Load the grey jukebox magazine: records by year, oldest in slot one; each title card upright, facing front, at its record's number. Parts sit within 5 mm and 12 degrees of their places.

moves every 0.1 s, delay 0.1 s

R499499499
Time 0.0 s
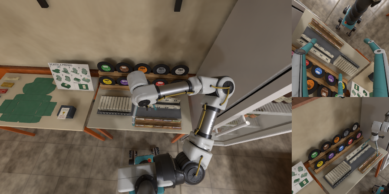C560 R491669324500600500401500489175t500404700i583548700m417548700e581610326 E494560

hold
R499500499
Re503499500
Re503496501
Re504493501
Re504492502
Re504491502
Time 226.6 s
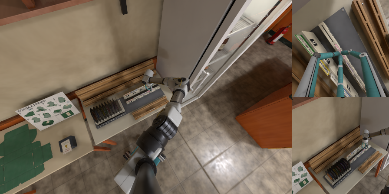C564 R510798418508600499445503416000t500495698i507504698m496503699e565683361 E451564

R497505501
R497504498
R498504498500500502500
R500505498499500503500
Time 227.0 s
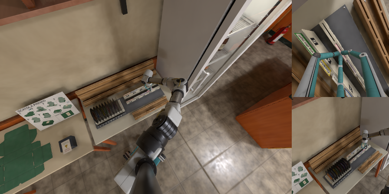C564 R509800419507600499445504417000t500495698i507504698m496503699e563685361 E451564

R503506500497500506500
R505506501496500507500
hold
hold
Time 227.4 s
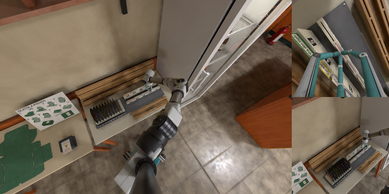C564 R510802419502600496445498417000t500495698i507504698m496503699e563686361 E451564

R501500499
hold
hold
hold
R500498498i489494495m513492494
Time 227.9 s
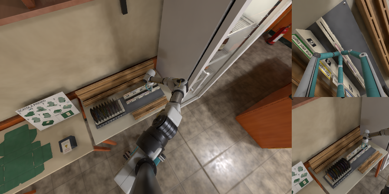C564 R510803419500600495445496417000t500495698i507504698m496503699e563686360 E451564

R500497498t500502498i494497497m506496496
R500496498t500491500i504503500m494503499
R500495499t500484501i511507501m485508500
R500489499t500485502i513508502m485509502
R500482497i508505501
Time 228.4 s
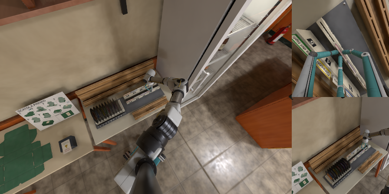C564 R510802419500600495445496417021t500482699i515508699m486508699e563685360 E451564

R501472488
R503465476
R505468458501499500500
R507476443
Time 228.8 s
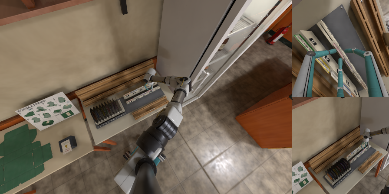C564 R510795415500600496445496417032t500477700i520512700m480511700e567680360 E451564

R508487431501498500500
R508493426501498501500
R508499424501498501500
R508502424501498501500
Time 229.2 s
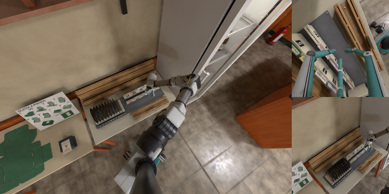C564 R513790396500600498446498416032t500477700i520512700m480511700e577668358 E451564

R508506423501498500500
R508509426
R507515432501499500500
R506520442
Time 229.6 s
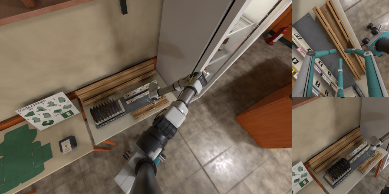C564 R515793374501600500448500415032t500477700i520512700m480511700e581659356 E451564

R504522458
R502520474500499501500
R501514487
hold
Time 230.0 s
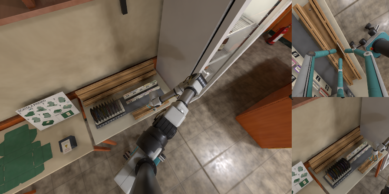C564 R517799362500600500449500414032t500477700i520512700m480511700e582662355 E451564

R501502498500500500500
R500500498
hold
hold
hold
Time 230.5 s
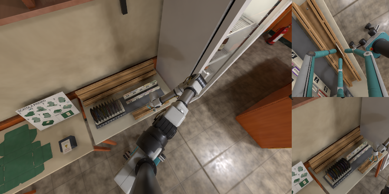C564 R517801361500600500449500414032t500477700i520512700m480511700e582663355 E451564

hold
R500504499t500505500i496497500m505497500
R500510499
R501516499t500505500i496497500m505497500
R501518499t500505500i495498500m505497500
R501516499t500505500i495498500m505497500
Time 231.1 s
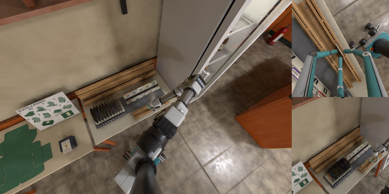C564 R517804361500600500449500414020t500483700i515508700m486508700e581667355 E451564

R500512499t500505500i496498500m505497500
Rt500505500i496497500m505497500
Rt500505500i496497500m505497500
Rt500505500i496497500m505497500
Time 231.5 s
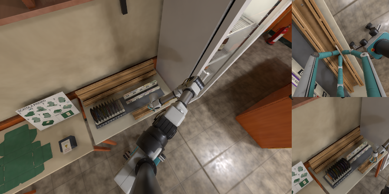C564 R517808361500600500449500414008t500490700i510506700m492505700e581670355 E451564

Rt500505500i495498500m505498500
Rt500502499i497499499m503499499
Rt500505497i492496496m508496496
Rt500509496i488493494m513493494
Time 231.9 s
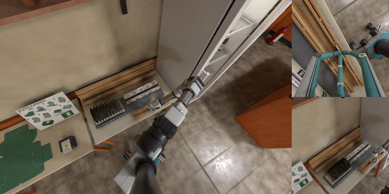C564 R517808361500600500449500414001t500494700i508504700m495503701e581670355 E451564

Rt500511496i486492494m514492493
Rt500510496
hold
R499498498
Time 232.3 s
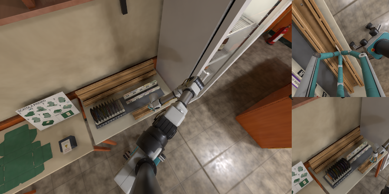C564 R517808361500600500449500414000t500495699i506504699m496502699e581670355 E451564

R499496498
R500489498
R501480499
R503466501
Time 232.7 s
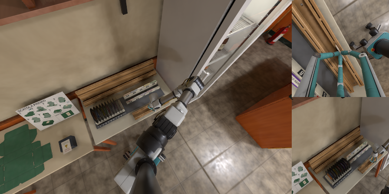C564 R517807361500600500449500414000t500495698i506504699m496502699e581669355 E451564

R508454505
R517451517500499499500
R525455530500499498500
R529467545500499497500
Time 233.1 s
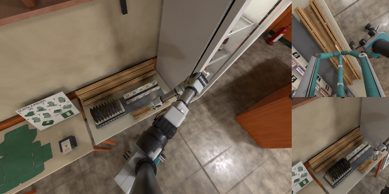C564 R519796363500600500449500414000t500495698i507504699m496502699e583658355 E451564

R529479555500500497500
R525490562499500497500
R521496566499500497500
R516500568500500497500
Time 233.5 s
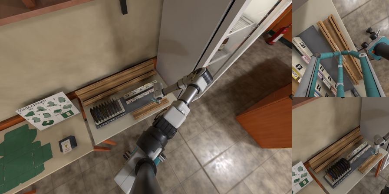C564 R528788379503600500449502414000t500495698i507504699m496502699e583648354 E451564

R512503569500500497500
R509506569500499497500
R506509568500499497500
R503513562
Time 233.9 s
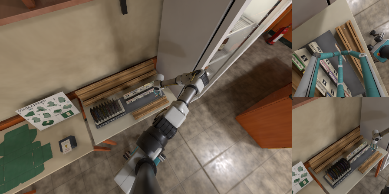C564 R532789400506600499450502414000t500495698i506504699m496502699e582656356 E451564

R501516553e477550509
R500517537
R500516523501500499500
R499511511
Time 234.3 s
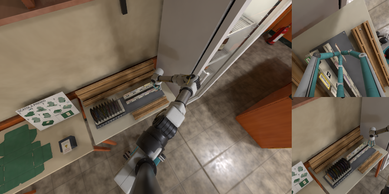C564 R533794418507600498450502413000t500495698i506504699m496502699e576670357 E451564

hold
hold
hold
hold
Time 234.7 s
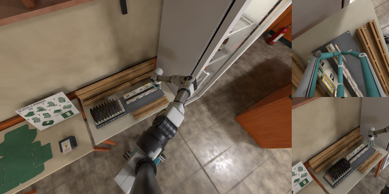C564 R533797421508600499450503413000t500495698i506504699m496502699e573674358 E451564

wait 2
R498499502
R495499507500501500500
R491500513501502500500
R489501517501503501500
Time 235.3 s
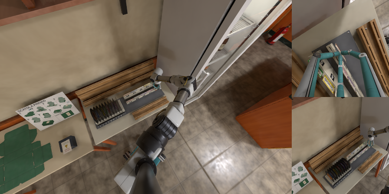C564 R532797423508600499450503414000t500495698i506504699m496502699e572677359 E451564

R489501518
R490502516
R493503511
R496504505
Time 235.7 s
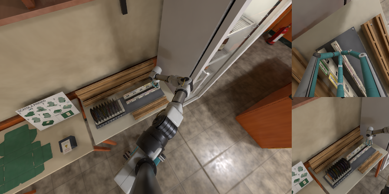C564 R529798428507600499448503415000t500495698i506504699m496502699e568681359 E451564

R497505500
R497504497
R498504498500500501500
R500505498498500503500
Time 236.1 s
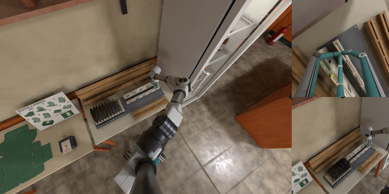C564 R528800429507600500448503415000t500495698i506504699m496502699e566683360 E451564

R503506500497500505500
R505506501496500507500
R504504500
hold
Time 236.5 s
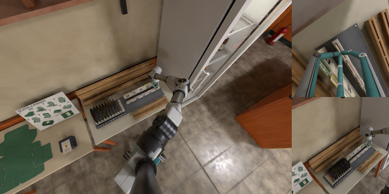C564 R528802429503600497448499415000t500495698i507504699m496502699e565685360 E451564

hold
hold
hold
Rt500509497
Rt500500499i495497497m504498497
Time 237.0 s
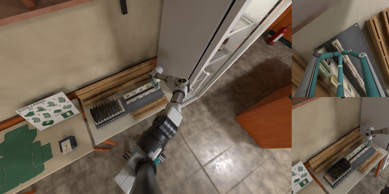C564 R528803429500600495448496415000t500495698i507504699m496502699e565685360 E451564

R500497499t500484501i511506500m488507500
R500495498t500474501i521512500m477514500
R500488498t500476501i522513501m476514501
R500479497t500488500i512508500m487508500
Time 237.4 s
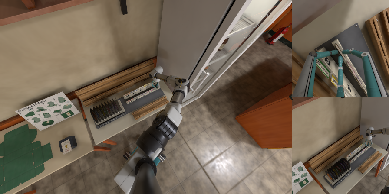C564 R528803429500600495448496415027t500478699i517509699m484509699e565685360 E451564

R500464493t500497500
R499451486501500500500
R497444472
R495445456502499500500
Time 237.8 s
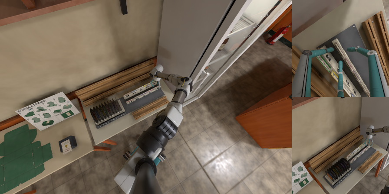C564 R528795428500600496448497415054t500466700i529517699m471517699e570678359 E451564

R493451442502499500500i500499500
R492458434502499501500
R492468432
R492479435501500501500
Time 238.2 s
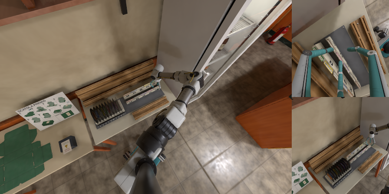C564 R526779414501600499448500414054t500466700i529517699m471517699e580658356 E451564

R494493449
R496503466
R498507482
R499505492
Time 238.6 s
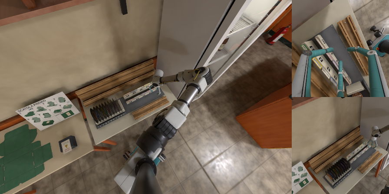C564 R525775398500600501448501414054t500467700i529516699m471517699e583646354 E451564

hold
hold
hold
hold
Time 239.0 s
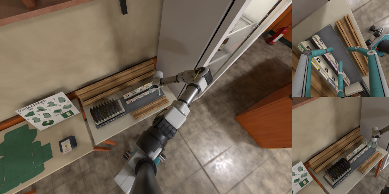C564 R524776396500600500448500414054t500467700i529516699m471517699e583646354 E451564

hold
hold
hold
hold
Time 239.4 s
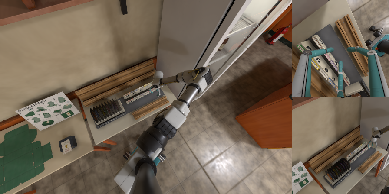C564 R524776396500600500448500414054t500467700i529516699m471517699e583646354 E451564

hold
hold
hold
hold
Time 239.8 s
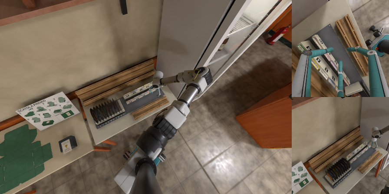C564 R524776396500600500448500414054t500467700i529516699m471517699e583646354 E451564

done
